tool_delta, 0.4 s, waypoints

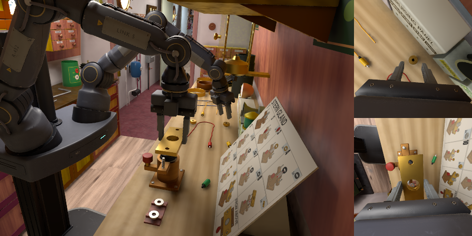R 2 288 563, 0 100 0, 98 0 -22, 54. L 241 389 1015, 29 94 17, 51 0 -86, 45. Base. Camera 453, 2 38 92, 100 -4 0

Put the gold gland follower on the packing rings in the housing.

R532481509500500501491 L500500500 B500500500
